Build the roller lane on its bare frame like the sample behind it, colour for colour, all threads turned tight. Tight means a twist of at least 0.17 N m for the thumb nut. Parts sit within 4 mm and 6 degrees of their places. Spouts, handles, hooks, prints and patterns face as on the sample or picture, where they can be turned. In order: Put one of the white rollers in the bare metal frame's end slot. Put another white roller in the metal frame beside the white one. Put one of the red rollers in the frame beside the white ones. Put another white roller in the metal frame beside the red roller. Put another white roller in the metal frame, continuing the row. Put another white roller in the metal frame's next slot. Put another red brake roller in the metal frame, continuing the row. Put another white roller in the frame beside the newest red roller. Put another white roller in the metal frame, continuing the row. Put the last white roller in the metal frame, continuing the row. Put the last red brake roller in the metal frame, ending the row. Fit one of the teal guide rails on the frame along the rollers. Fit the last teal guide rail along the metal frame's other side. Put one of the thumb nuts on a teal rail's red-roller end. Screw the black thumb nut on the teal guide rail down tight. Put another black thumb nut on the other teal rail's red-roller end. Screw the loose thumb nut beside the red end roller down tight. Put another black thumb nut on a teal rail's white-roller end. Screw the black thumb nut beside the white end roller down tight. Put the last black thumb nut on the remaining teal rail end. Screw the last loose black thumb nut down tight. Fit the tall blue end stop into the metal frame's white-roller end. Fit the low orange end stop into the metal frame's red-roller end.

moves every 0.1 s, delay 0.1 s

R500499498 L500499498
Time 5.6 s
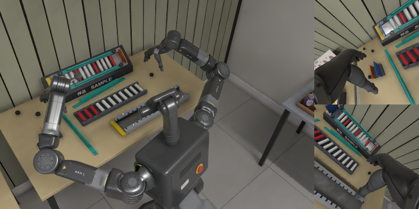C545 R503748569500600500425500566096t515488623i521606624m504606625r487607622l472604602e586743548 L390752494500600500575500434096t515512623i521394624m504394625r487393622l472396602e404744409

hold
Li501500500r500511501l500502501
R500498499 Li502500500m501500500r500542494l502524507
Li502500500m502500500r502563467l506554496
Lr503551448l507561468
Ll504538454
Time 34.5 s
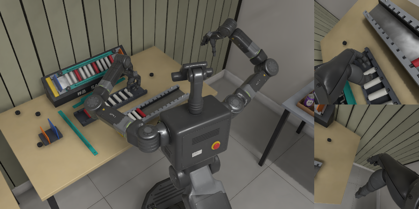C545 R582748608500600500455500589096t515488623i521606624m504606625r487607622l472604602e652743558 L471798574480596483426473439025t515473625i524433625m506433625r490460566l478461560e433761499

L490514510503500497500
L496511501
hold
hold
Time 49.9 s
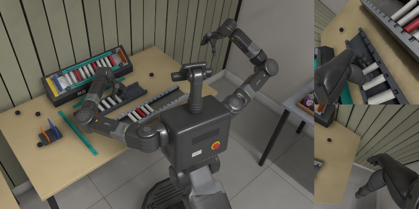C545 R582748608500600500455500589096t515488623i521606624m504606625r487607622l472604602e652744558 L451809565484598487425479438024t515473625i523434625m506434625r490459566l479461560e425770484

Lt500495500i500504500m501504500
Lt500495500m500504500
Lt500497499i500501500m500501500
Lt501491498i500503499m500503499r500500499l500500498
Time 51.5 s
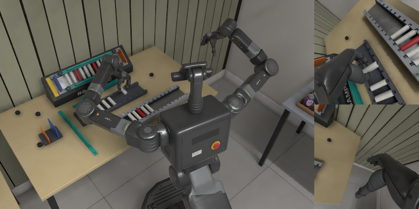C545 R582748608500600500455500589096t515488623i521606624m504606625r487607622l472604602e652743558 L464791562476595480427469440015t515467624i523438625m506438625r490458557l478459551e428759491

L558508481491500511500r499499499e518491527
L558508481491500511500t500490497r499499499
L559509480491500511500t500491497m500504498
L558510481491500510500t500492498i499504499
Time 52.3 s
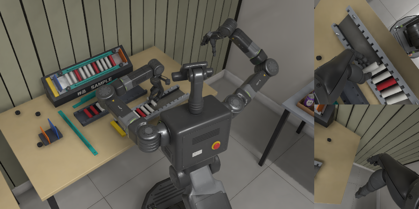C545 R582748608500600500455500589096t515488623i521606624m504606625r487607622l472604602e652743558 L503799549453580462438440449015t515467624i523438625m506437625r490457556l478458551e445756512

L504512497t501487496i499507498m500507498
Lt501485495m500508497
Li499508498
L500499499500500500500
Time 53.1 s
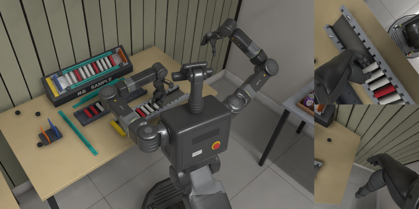C545 R582748608500600500455500589096t515488623i521606624m504606625r487607622l472604602e652743558 L505804548452579461439438450014t515467624i523438625m507438625r490457556l478458551e448759514

L498507498t502487497i499506498
L498505499t501494498i500503499m500503499
L499502499t499500500i500501500m501500500
Lt500501500i500499500m500499500
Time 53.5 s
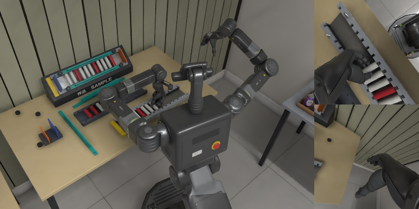C545 R582748608500600500455500589096t515488623i521606624m504606625r487607622l472604602e652743558 L504806548452579461439438450015t515467624i524437625m507437625r490457556l478458551e447760513

Lt499502500i500499500m500499500
Lt499503500i500498500m500498500
Lt499504500i500498500m500497500
hold
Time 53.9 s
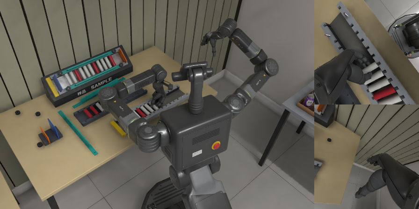C545 R582748608500600500455500589096t515488623i521606624m504606625r487607622l472604602e652743558 L504806548452579461439438450018t515468624i524435625m507435625r490457556l478458551e447761513

Lt499505501m500497500
hold
Lt499505501
L501497500
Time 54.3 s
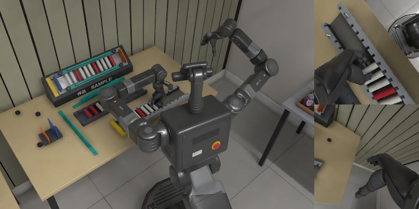C545 R582748608500600500455500589096t515488623i521606624m504606625r487607622l472604602e652743558 L504806548452579461439438450021t515470624i524434625m507434625r490457556l478458551e447760513

L504491503t500505500
L502482504501500499500r500500501e503488503
L493473502502500497500t501500500m500501500r500501502l500501501e494484496
L476474496505500494500r500502506l501502505
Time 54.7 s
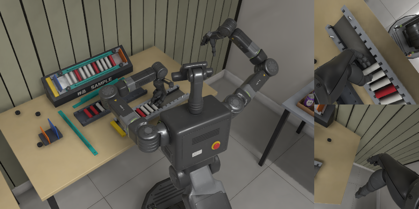C545 R582748608500600500455500589096t515488623i521606624m504606625r487607622l472604602e652743558 L505802549453579461439439450026t514474624i524434625m507432625r490457556l478458551e449759514

L456482490508500490500i500499500r500501504l500502504
L443491487510500488500l501501506
L438496486510500488500r500502503
L439498486510500488500r500502504l501501504
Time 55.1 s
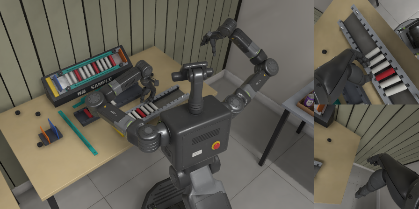C545 R582748608500600500455500589096t515488623i521606624m504606625r487607622l472604602e652743558 L488796547464588471432453444025t515473624i524433625m507433625r490459561l478460557e434758501

L439499486510500487500l500500502
L440499486510500487500r500500502l500500501e473510435
L438499486510500488500r500499501e480507438
L437498486510500488500r500499501e486505441
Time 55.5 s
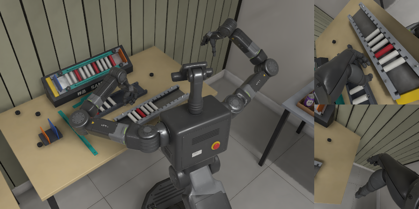C545 R582748608500600500455500589096t515488623i521606624m504606625r487607622l472604602e652744558 L465796542480597484425474439025t515473624i524433625m507433625r490461565l478461559e420763475

L438498486510500487500r500499501
L439499487510500487500
L438500487510500488500
L438500487510500488500
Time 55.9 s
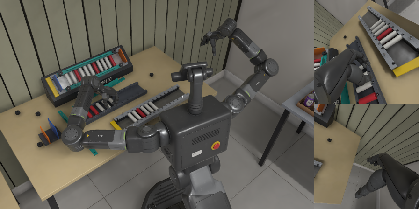C545 R582748608500600500455500589096t515488623i521606624m504606625r487607622l472604602e652743558 L442796538497600497423496437025t515473624i524433625m507433625r490460566l478461559e416765454

L438500486511501488500
L442503487510501488500
L447507489509500489500e500504499
L460512493507500492500e500504503
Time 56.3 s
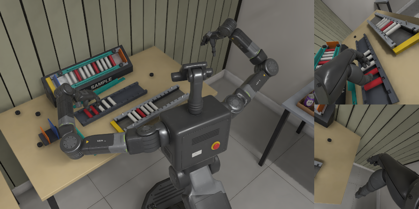C545 R582748608500600500455500589096t515488623i521606624m504606625r487607622l472604602e652744558 L416798533516598512424520438025t515473624i524433625m507433625r490460566l478461559e416768445

L478515497504500496500
L493513499502501498500
L499507500
hold
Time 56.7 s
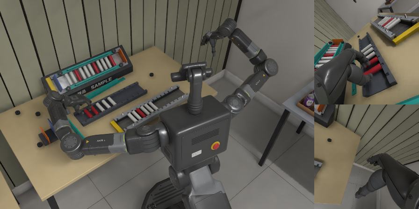C545 R581748608500600500455500589096t515488623i521606624m504606625r487607622l472604602e652744558 L410803532521596516425526439025t515473624i524433625m507433625r490460566l478461559e416769446

hold
L501499499
L501500499
L504505500500499501500
L506510502500498501500
L507514502
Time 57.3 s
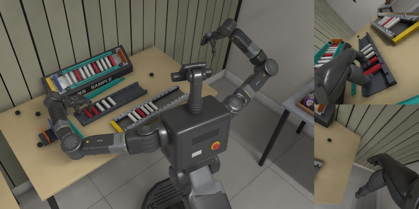C545 R582748608500600500455500589096t515488623i521606624m504606625r487607622l472604602e652744558 L410804532520597516425526439025t515473624i524433625m507433625r490460566l478461559e416770446

L505514502
L503509501
hold
hold
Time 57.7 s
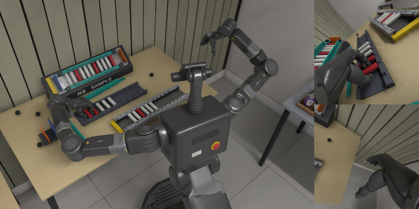C545 R582748608500600500455500589096t515488623i521606624m504606625r487607622l472604602e652744558 L412809533519597516426525438025t515473624i524433625m507433625r490460566l478461559e417771445

Lt500495500i500505500m500504500
hold
Li500505500m500504500
Lt500496499i500502499
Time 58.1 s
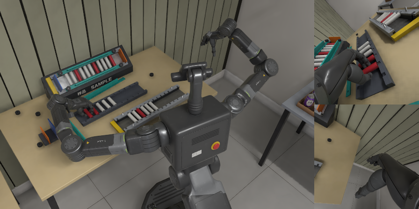C545 R582748608500600500455500589096t515488623i521606624m504606625r487607622l472604602e652744558 L412809533519597516426525438018t515470624i524437626m507437625r490460566l478461559e417771445

Lt501490497i499504498m499504498r500500498l501500498
Lt502484495i499507498m499506497r500500497
L500494499i499507498m499507497l501500497
L499487499t501485495i499508497r500500497
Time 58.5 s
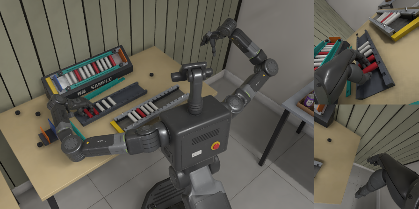C545 R582748608500600500455500589096t515488623i521606624m504606625r487607622l472604602e652744558 L412809533519597516426525438015t515468624i524438625m506438625r490460564l479461558e417771445

L498477498i499508497m500507497r500500497l501500498
L497469497500501500500l500500498
L496464497i499508498r500500497l500500498
L496462498
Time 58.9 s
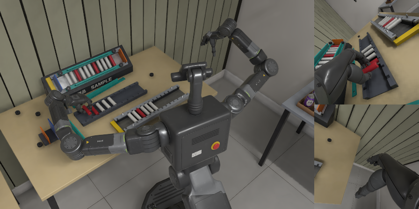C545 R582748608500600500455500589096t515488623i521606624m504606625r487607622l472604602e652744558 L411800533520597516425525439014t515467624i524438625m507438624r490460561l479461555e416769445

L509468501498500502500r500499497l500499498
L530480505495500506500e499490500
L549493509492501510500e499491500
L557499512491500511500r500499498l500499498
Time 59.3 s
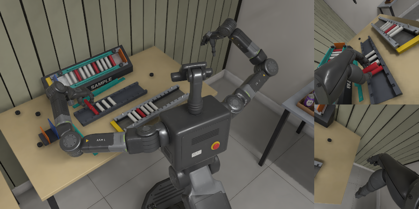C545 R581748608500600500455500589096t515488623i521606624m504606625r487607622l472604602e652744558 L417790534515598512424519438014t515467624i524438625m507438624r490459558l478460553e416766447

L561503513491500512500
L561503514491500512500
L561503513490500512500r499498499l500499499
L561503512490499511500
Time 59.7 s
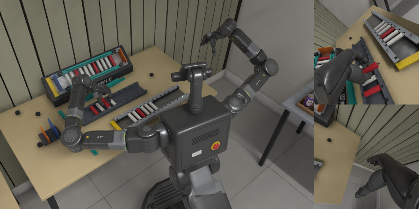C545 R582748608500600500455500589096t515488623i521606624m504606625r487607622l472604602e652744558 L440791539498600499422498437014t515467624i524438625m507438624r490459556l478459551e416764452

L561504512491499511500e507493546
L560504512491500512500e510491550
L560504512491500512500e516490557
L560504512490500512500e522491561
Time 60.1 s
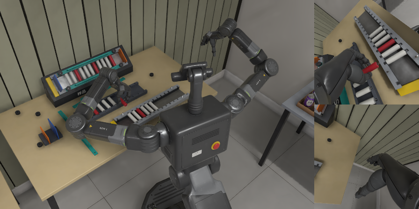C545 R582748608500600500455500589096t515488623i521606624m504606625r487607622l472604602e652744558 L463793543482597485425477439014t515467624i524438625m507438624r490457556l478458551e418762469

L560504513490499511500e528490562
L560504512491499511500e535488563
L560504512491500512500
L559505512491500512500
